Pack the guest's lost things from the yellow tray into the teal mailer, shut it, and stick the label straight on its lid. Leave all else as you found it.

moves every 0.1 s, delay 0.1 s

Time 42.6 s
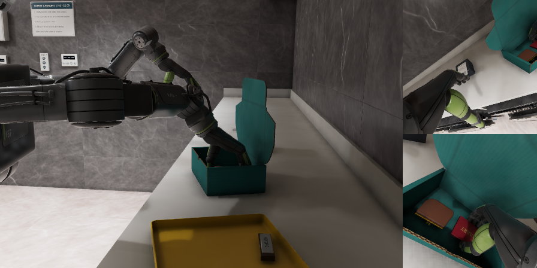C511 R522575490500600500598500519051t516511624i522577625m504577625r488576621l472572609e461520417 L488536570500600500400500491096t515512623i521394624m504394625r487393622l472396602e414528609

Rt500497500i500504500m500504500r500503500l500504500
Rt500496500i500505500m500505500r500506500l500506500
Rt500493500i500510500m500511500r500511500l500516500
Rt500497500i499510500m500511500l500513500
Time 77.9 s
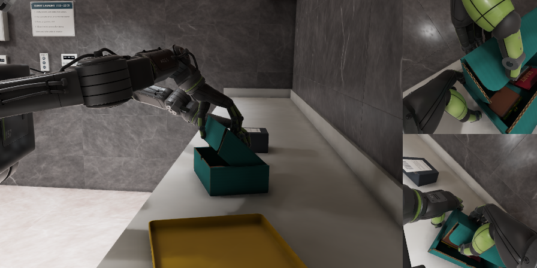C511 R517549512507599508598491517062t515507625i521582625m504584625r488581622l473581610e461512431 L527569528533591475409537516071t515496624i524409625m507411625r490460566l478461559e432526594

Rr500499500
Rt501507500m500498500
Rr500499500
R498503498500500498500 Li500507500
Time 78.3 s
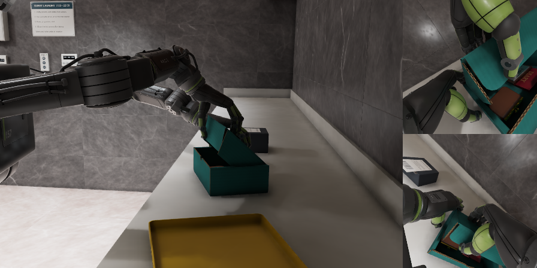C511 R517549512508599508598491518060t515508625i521582625m504584625r488581622l473580610e461512431 L527569528533591475409537516070t515496624i524410625m507411625r490460566l478461559e432526594

R496507498501500493500m500499500
R493512497502500490500t501504500i500499500
R491515497502500490500t501502500i500501500e501508489
R490515497t500501500i500501500e500504492 Li501506501
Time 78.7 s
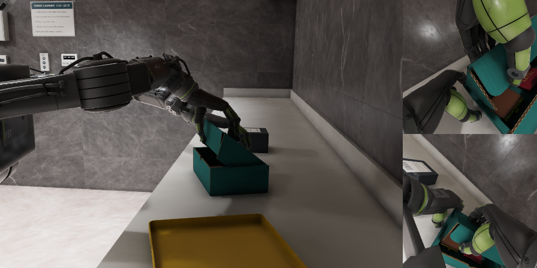C511 R515553511522597510596476518062t515507625i521583625m504585625r488582622l473580610e461514427 L527568528533591475409537516070t515496624i523411625m507411625r490460566l478461559e432526594

R491513497499501506500t500501500i500499500m500499500r500499500
R492511497498501514500t500499500i500501500m500501500r500501500l500503500 L498498502
R493509498499500514500t500499500i500503500m500502500r500503500l500505500 L500494514
R493509498499500510500l500503500 L500490528501501499500t500498500i500502500m500501500
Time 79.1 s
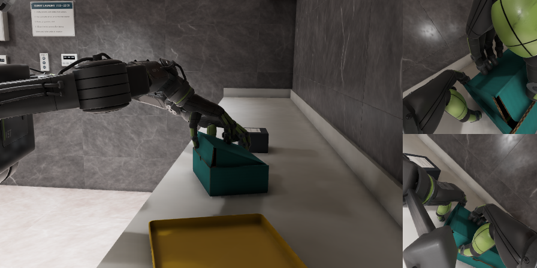C511 R512556511509599508598489518069t515504624i521586625m504589624r488585622l473585610e461514428 L528567532533591475409537517068t515496624i524415626m507411625r490460566l478461559e431525595

R494510498499500507500t500495500i500509500m500505501r500511500l500508499 L494485542500500497500t500493500i499501500m500503500r500500499l500500499
R495511498t500496500m500505501r500510500l500508498 L490484547500500492500t501488500i499502500m499506500r500500497l501500497
R497511498i500505500m500505501 L489490546500499486500t500498500i500501500m500502501r499500500l501500500
R498509499r500501500l500504498 L490497541499499483500t500491500i500510500m500512501r500500501
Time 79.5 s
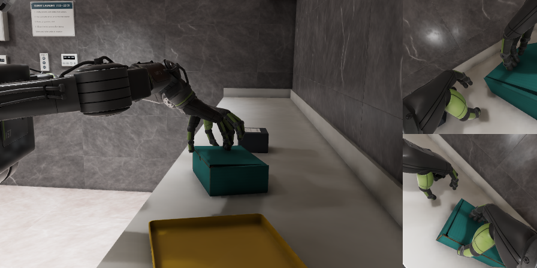C511 R510559510506600507598493518079t515500624i521594625m504594625r488595622l473590609e462516428 L525562550543587475414548516057t515487625i524416626m506416625r490460564l479461558e419526606

R499506499l499505498 L492501537499499482500t500491500i500511499m500512500
R500502499500500502500m500503502 L493501534499498482500t500490500i500511500m500513500
R500496498m500502502 L493501531500497483500t500491500i500506500m500506500e472537508
R501489498500500503500t500502500i500498500m500499501r500498500l499502500 L494501528500496484500t500497500i500505500m500505500e475538503
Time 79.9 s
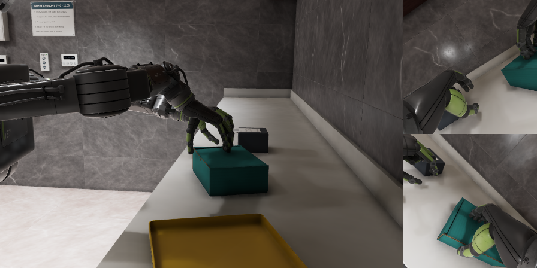C511 R510559510505600507598494518080t515500624i521594625m504595626r488594622l473592608e462516428 L522562565565572476429569514033t515477625i524428626m506430626r490460566l479461559e405540612

R506484491500498502500t500505500 L495500525499495485500t500497500i500506500m500505500e478543497
R510481481500495501500t501510501i500496501m500495500 L494500524499494486500t500499500i500502500m500501500e479547492
R515482473501493501500t500503500i500496500m500496500r500496500l500498501 L494500524500494486500t500493499i500503499m500503499r500500499
R520485465501490501500t500499500i500501500m500501500 L495500527500493485500t500497499i500502499r499500500
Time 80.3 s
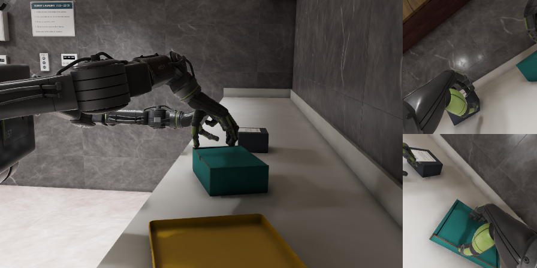C511 R514552504502600508597496524069t515507625i521590626m504591626r488592622l472593608e461514422 L520562576580556481444582509026t515473624i524433625m506433625r490460566l479461559e396559609

R525488459501488501500t500503500i500499500m500500499r500495500l500495502 L495501530500491484500t499500500i500501500m500501500r500500501
R528488455501487501500t500503500i500497500m500495500r500496500e496502475 L494503531500491484500t500497499i500502500m500502499r500500499
R528488455500487501500i500497500m500495500r500496500l500495501e494501478 L494503528499491485500t501491498i499504499m500504499r500500497l500500498
R524488460500489500500t500502500i500497500m500495500r500497500l500497500 L496501518499494490500t500501500i500499500m500499500r500500501l500500501
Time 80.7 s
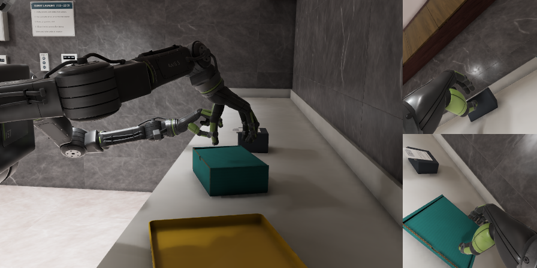C511 R528547483499600509590497543064t515509625i521588626m504587626r488585622l472586610e459515411 L518563590593535493465594502015t516467623i523437624m506437624r490460564l479461558e392582593

R518491469501491500500t500502500i500497500m500495500 Lt499504501i500499501m500498501r500500501
R511494481500494500500
R505497490t500499500i500501500m500500499 L500498499
Rt500504500i500499500m500499500
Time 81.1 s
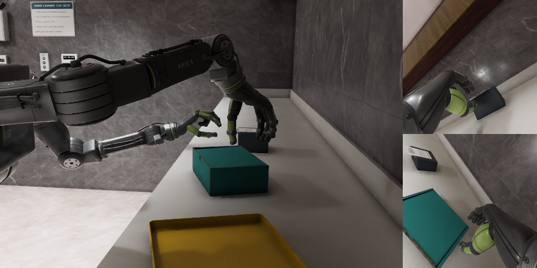C511 R532545477499600509587497550060t515510625i521585626m504583625r488584622l472586609e458516409 L518563591594534493466594502022t515472624i524435626m506435625r490460566l479461560e392585590

Rt500501500i500498500 L499498499
Rt500503500i500499500m500498500
Rt500499500i500498500m500500499
Rm500501500
Rm500501500
L504498499
L512498498
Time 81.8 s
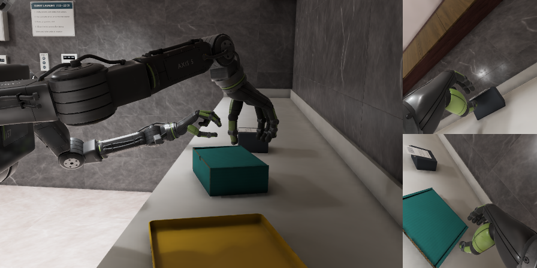C511 R532545476499600509587497549057t515511625i521583626m504583625r488584622l472586609e458516409 L518563591594534493466594502022t515472624i524435626m506435625r490460566l479461560e393585589

L518499496
L520499496
L519498497500500501500
L518498497
